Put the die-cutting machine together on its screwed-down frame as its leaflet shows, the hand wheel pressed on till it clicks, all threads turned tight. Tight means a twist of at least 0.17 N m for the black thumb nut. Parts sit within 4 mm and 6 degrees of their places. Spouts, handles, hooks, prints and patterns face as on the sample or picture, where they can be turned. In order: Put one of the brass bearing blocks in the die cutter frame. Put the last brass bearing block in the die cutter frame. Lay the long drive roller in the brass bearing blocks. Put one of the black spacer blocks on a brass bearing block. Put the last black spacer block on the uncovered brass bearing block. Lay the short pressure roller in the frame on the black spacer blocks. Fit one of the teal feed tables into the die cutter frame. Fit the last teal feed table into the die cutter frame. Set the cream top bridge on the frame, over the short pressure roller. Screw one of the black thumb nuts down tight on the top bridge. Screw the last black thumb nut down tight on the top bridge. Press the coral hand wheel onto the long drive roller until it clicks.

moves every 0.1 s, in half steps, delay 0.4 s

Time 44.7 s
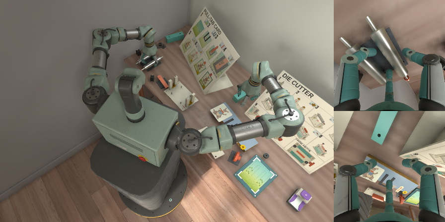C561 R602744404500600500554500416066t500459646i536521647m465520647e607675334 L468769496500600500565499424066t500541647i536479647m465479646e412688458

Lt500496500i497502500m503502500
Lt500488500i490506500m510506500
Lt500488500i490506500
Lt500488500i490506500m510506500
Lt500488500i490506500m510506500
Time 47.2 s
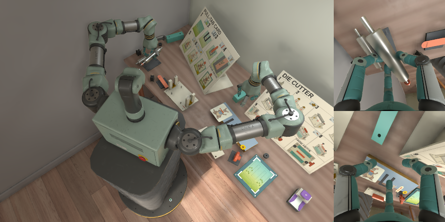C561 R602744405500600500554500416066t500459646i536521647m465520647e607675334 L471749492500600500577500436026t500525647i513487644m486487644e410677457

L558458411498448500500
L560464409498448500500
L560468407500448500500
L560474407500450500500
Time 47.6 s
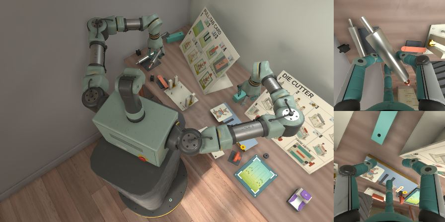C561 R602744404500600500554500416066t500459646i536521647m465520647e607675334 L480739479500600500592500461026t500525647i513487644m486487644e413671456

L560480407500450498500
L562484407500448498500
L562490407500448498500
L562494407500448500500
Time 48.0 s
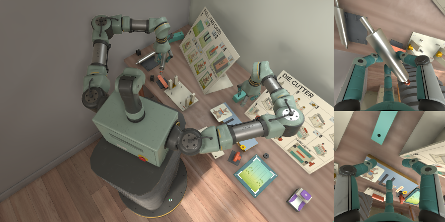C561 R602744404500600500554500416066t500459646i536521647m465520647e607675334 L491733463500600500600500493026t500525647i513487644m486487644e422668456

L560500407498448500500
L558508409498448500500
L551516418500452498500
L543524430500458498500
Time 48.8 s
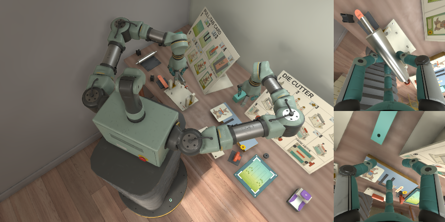C561 R603744404500600500554500416066t500459646i536521647m465520647e607675334 L511733435499600500589501546026t500525647i513487644m486487644e443670454

L497504496500496500500
hold
hold
hold
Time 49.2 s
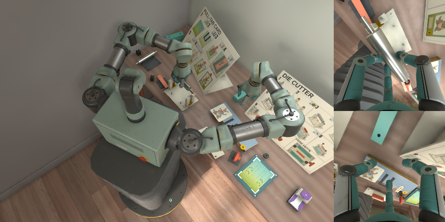C561 R602744404500600500554500416066t500459646i536521647m465520647e607675334 L515738428500600500580500560026t500525647i513487644m486487644e449675453

L498510502500500498500
L499526504
L499546504498500498500
L498558502
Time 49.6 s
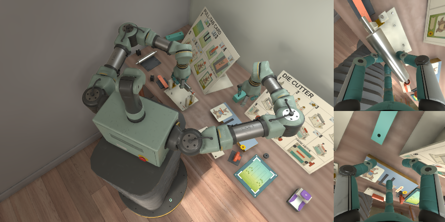C561 R602744404500600500554500416066t500459646i536521647m465520647e607675334 L515739428500600500579500561026t500525647i513487644m486487644e449676453

L498564500
L498568498
L498568498
L498566498
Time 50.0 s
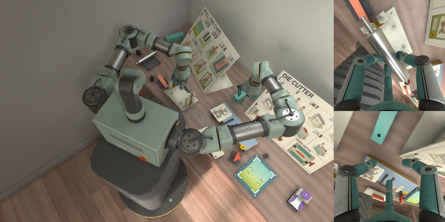C561 R602744404500600500554500416066t500459646i536521647m465520647e607675334 L516745429501600499579500561026t500525647i513487644m486487644e449679453

L496560499
L498550498
L498538498
L498528498
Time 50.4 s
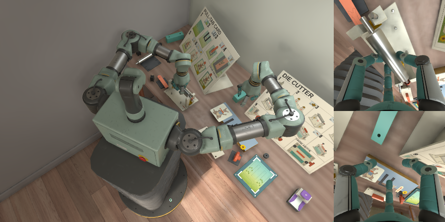C561 R602744404500600500554500416066t500459646i536521647m465520647e607675334 L516757429501600499579500561026t500525647i513487644m486487644e450687454

L498516498
L496508499
hold
hold
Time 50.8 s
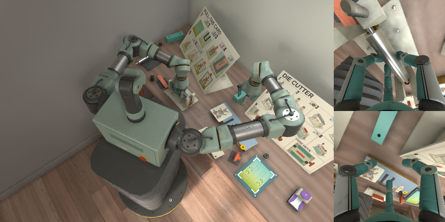C561 R602744404500600500554500416066t500459646i536521647m465520647e607675334 L516766429500600499579500561026t500525647i513487644m486487644e450694453

hold
L498494498
hold
hold
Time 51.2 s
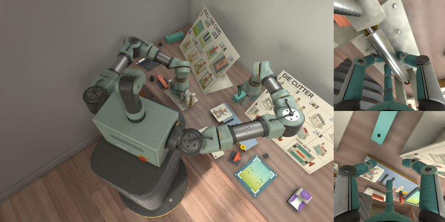C561 R602744404500600500554500416066t500459646i536521647m465520647e607675334 L516768429501600499579500561026t500525647i513487644m486487644e450696453

L498498498t500480491i486512491m514512491
Lt500493496i499505498m501505498
Lt500508499i514496502m486496502
Lt500513500i520492503m481493503
L498496500t500514500i521492502m479492502
Lt500509500i514495501m486495501
Lt500503500i505499500m495499500
Lt500499500
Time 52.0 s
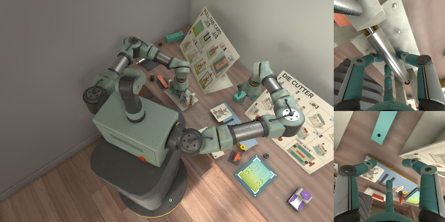C561 R602744404500600500554500416066t500459646i536521647m465520647e607675334 L516768429501600499579500561035t500529646i518485645m481486645e450696453

Li499501500
Lm501500500
L498490498m501500500
L498478498
L498452498
L496426499e500458502
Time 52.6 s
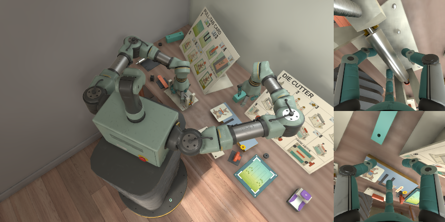C561 R602744404500600500554500416066t500459646i536521647m465520647e607675334 L516768429501600499579500561064t500539647i534480646m465480647e450696453

L496404499e494444503
L496390499e498438500
L498392498e498432498
L498406498e501440496
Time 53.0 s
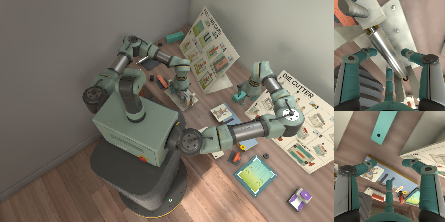C561 R602744404500600500554500416066t500459646i536521647m465520647e607675334 L516764429501600499579500561063t500539647i534480646m466480647e450694453

L491426507500506500500
L479440523498518502500
L462454546496530503500
L443466568496540503500
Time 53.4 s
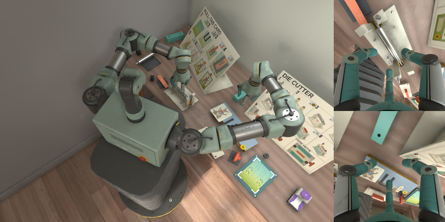C561 R602744404500600500554500416066t500459646i536521647m465520647e607675334 L516746429501600499579500561063t500539647i534480646m466480647e449681454

L431480584494546503500
L424488591495548505500
L424494593497550505500
L424498593497550505500
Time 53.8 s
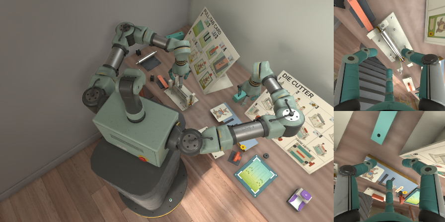C561 R602744404500600500554500416066t500459646i536521647m465520647e607675334 L512738433500600498585501552063t500539647i534480646m466480647e446676454

L424502593497550505500
L424504593497550506500
L424506593499550506500
L424506593499550506500
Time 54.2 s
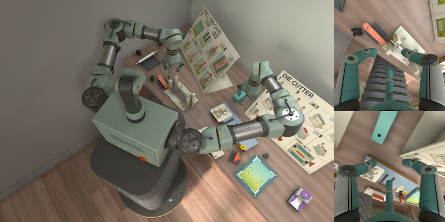C561 R602744404500600500554500416066t500459646i536521647m465520647e607675334 L500736448497600496596504527063t500539647i534480646m466480647e433672456

L424508593499550506500
L424508593499550506500
L424510593499550506500
L424510591501552506500
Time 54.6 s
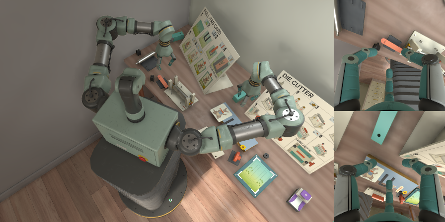C561 R602744404500600500554500416066t500459646i536521647m465520647e607675334 L488737464492600495600508499063t500539647i534480646m466480647e424669456

L424512591501552506500
L426514591501552506500
L426516591501550506500
L426518591501550506500
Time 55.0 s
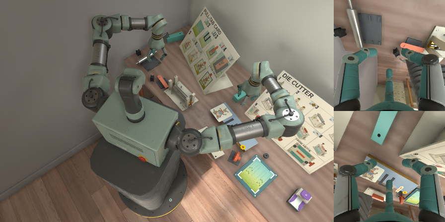C561 R602744404500600500554500416066t500459646i536521647m465520647e607675334 L476739480488599497595511472063t500539647i534480646m466480647e418668456

L426520591503550506500
L425522589503550508500
L429524584503548508500
L436524575505544505500
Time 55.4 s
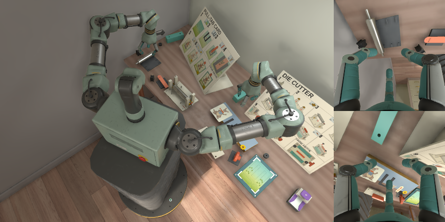C561 R602744404500600500554500416066t500459646i536521647m465520647e607675334 L464742495484599501583514445063t500539647i534480646m466480647e415669456

L450526559505536503500
L463526541503528504500
L477522523502520502500
L487516512502512502500
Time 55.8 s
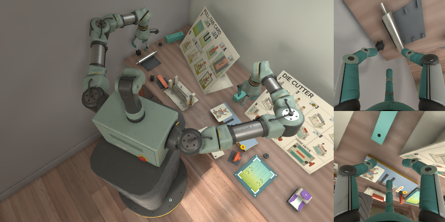C561 R602744404500600500554500416066t500459646i536521647m465520647e607675334 L452746510482598507564517425063t500539647i534480646m466480647e414672456

L494510503
hold
hold
hold
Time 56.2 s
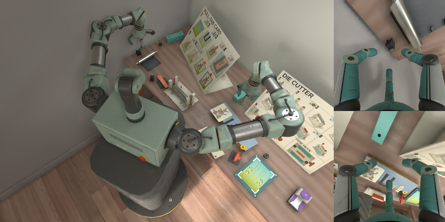C561 R602744404500600500554500416066t500459646i536521647m465520647e607675334 L446750518481598511551519416063t500539647i534480646m466480647e414676457

Li492505500m508505500
Li495503502m505503502
Li495503502m505503502
Li495503502m505503502
Li495503501m505503501
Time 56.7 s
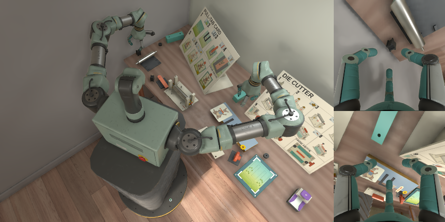C561 R602744404500600500554500416066t500459646i536521647m465520647e607675334 L446751518481598512550520416063t500539647i534480646m466480647e413677457

Li494503501m506504501
Li493504500m507504500
Li492504499m508505499
Li492505499m509505499
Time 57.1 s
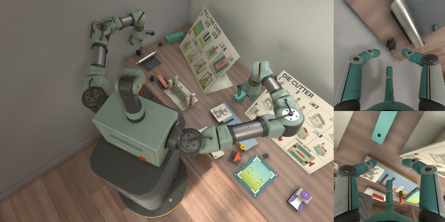C561 R602744404500600500554500416066t500459646i536521647m465520647e607675334 L446751518481598512550520416052t500539647i527484649m473484649e413677457

Li492505498m509505498
Li492505498m508504498
hold
Lm503502499
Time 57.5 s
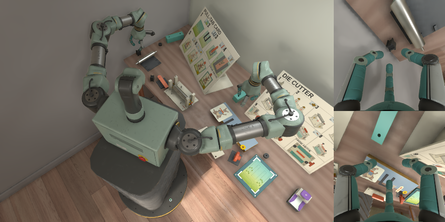C561 R602744404500600500554500416066t500459646i536521647m465520647e607675334 L446751518481598512550520416038t500539647i518489649m482490649e413677457

hold
L494502503
L489514510500502500500
L484532516
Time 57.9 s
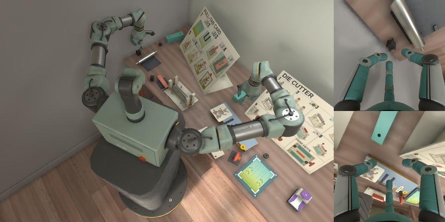C561 R602744404500600500554500416066t500459646i536521647m465520647e607675334 L446751518481598512550520416027t500539646i511494647m489493647e413677457

L482552519
L486560514
L491558507
L496548501
L498536498
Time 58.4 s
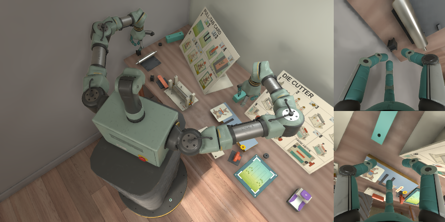C561 R602744404500600500554500416066t500459646i536521647m465520647e607675334 L444755520481598512549520415026t500539646i510494647m490494647e414680458

L497526496
L498516498
hold
L500502498
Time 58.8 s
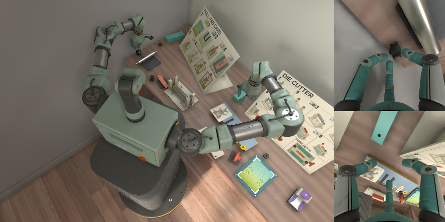C561 R602744405500600500554500416066t500459646i536521647m465520647e607675334 L443763522481598512549520415026t500539646i510494647m490494647e416685458

hold
hold
L497498496
hold
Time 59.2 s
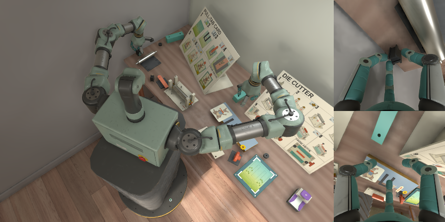C561 R602744404500600500554500416066t500459646i536521647m465520647e607675334 L443767522481598512549520415026t500539646i510494647m490494647e417688458

Lt500495500i496502498m505503498
Lt500497501
Lt500497501
Lt500496501i497502499m503502499
Lt500495500i497502499
Lt500494500i496502499m503501499
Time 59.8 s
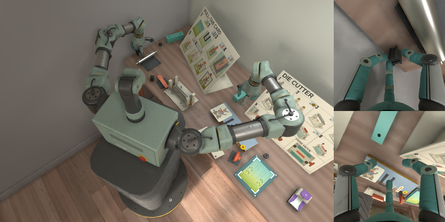C561 R602744404500600500554500416066t500459646i536521647m465520647e607675334 L443768522481598512549520415022t500537647i509495646m492495646e417688458

Lt500494500
hold
hold
hold
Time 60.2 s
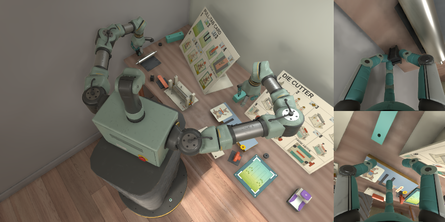C561 R602744404500600500554500416066t500459646i536521647m465520647e607675334 L443768522481598512549520415016t500533648i507496645m494497646e417688458

L498482498
L498466498t500496499
L498438498
L499418494500498500500
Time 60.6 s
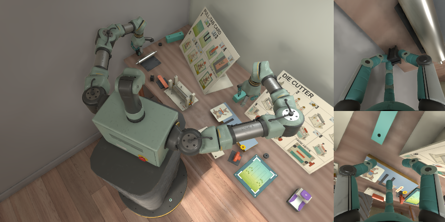C561 R602744404500600500554500416066t500459646i536521647m465520647e607675334 L443767522481598512549520415016t500531648i507496646m494496646e417688458

L503406490498492500500
L511406480496484499500
L529410460496472499500
L548414439494460499500
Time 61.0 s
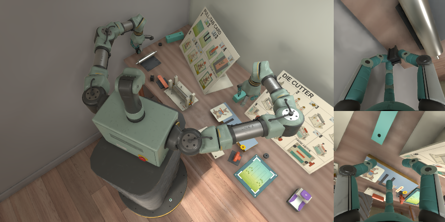C561 R602744405500600500554500416066t500459646i536521647m465520647e607675334 L443762522481598512549520415015t500531649i507496646m494496646e416685458

L562424419494454499500
L570434408494450499500
L573446401494450497500
L577452399494450497500
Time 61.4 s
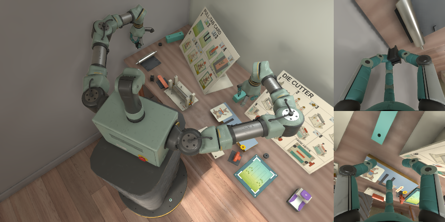C561 R602744404500600500554500416066t500459646i536521647m465520647e607675334 L447745517481598508560518422015t500531649i507496646m494496646e416674457

L577458399493450495500
L579464398493450495500
L579468396493450495500
L578472394493450495500
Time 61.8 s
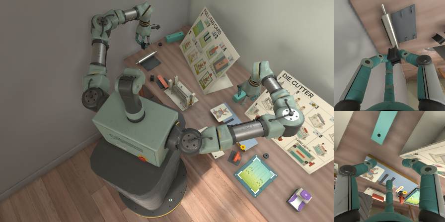C561 R602744404500600500554500416066t500459646i536521647m465520647e607675334 L457736504481598500578515439015t500531649i507496646m494496646e417667456

L578476394495450495500
L578478394495450495500
L578482394495450493500e525516505
L578484394495450493500e527518504
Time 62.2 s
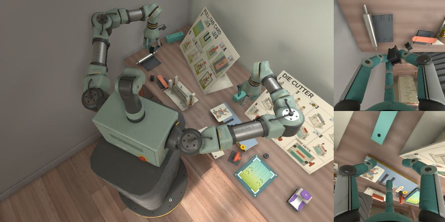C561 R602744404500600500554500416066t500459646i536521647m465520647e607675334 L471731487485598492592511463015t500531649i507496646m494496646e419663455

L578486394497450492500e531524506
L578488394497450492500
L580490394497450492500
L580492392497450492500
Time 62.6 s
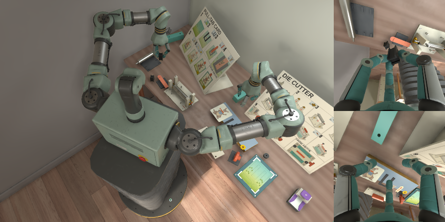C561 R602744404500600500554500416066t500459646i536521647m465520647e607675334 L485728469491599486599507489015t500531649i507496646m494496646e422663455

L580494392499450492500
L578496392499450492500
L578500394499450492500
L578504394499448492500
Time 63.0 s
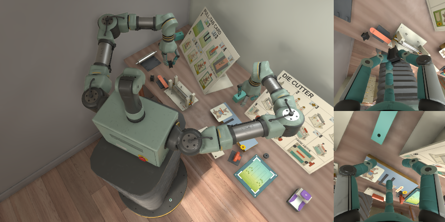C561 R602744404500600500554500416066t500459646i536521647m465520647e607675334 L498726452499599483598504517015t500531649i507496646m494496646e427666455

L578508392501448492500
L576512395501450494500
L570518404501454494500
L561522417501460494500
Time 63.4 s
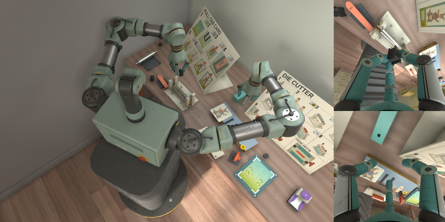C561 R602744404500600500554500416066t500459646i536521647m465520647e607675334 L512726435508598484590500544015t500531649i507496646m494496646e436669455

L544526437501468494500
L529526458501476496500
L513522478
L505516489500488498500
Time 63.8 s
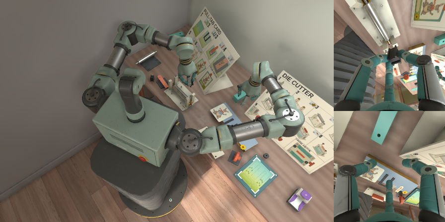C561 R602744404500600500554500416066t500459646i536521647m465520647e607675334 L525729418515598489574496567015t500531649i507496646m494496646e450673452

L499508496496474501500
L498502498490454503500
L496498499485426506500
L496496499481404509500
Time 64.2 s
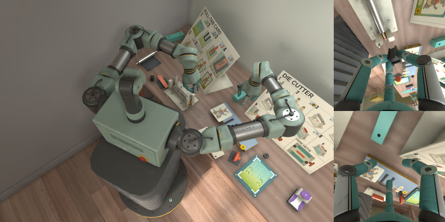C561 R602744404500600500554500416066t500459646i536521647m465520647e607675334 L531733411518598491565494576015t500531649i507496646m494496646e458677450

L496498499479390509500
L498498500479386509500
L498498498479388509500
L498496498479394509500
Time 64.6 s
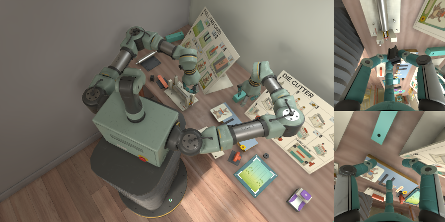C561 R602744404500600500554500416066t500459646i536521647m465520647e607675334 L531734411519598491541500591015t500531649i507496646m494496646e458679450

L498496498483410508500
L496498499487430506500
L496498499492456503500
hold
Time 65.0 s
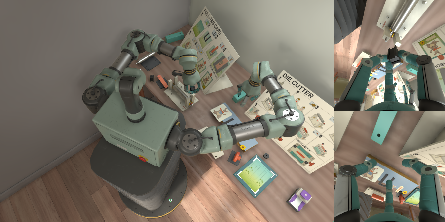C561 R602744404500600500554500416066t500459646i536521647m465520647e607675334 L531734411519598492479513597015t500531649i507496646m494496646e459684450

L498498500498492500500
hold
hold
L498496498
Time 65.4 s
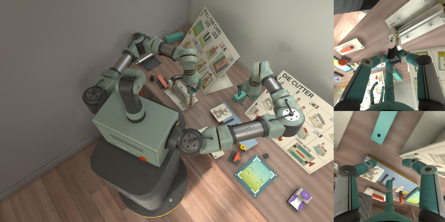C561 R602744404500600500554500416066t500459646i536521647m465520647e607675334 L531734411519598492444518581015t500531649i507496646m494496646e459687450

L498504498502500502500
L498520498505500505500
L498542498
L498558498
L498568498
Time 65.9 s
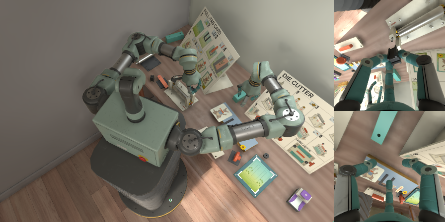C561 R602744404500600500554500416066t500459646i536521647m465520647e607675334 L531734411519598491442518579015t500531649i507496646m494496646e459687450

L496572499
L496572501
L496566499
L498556498
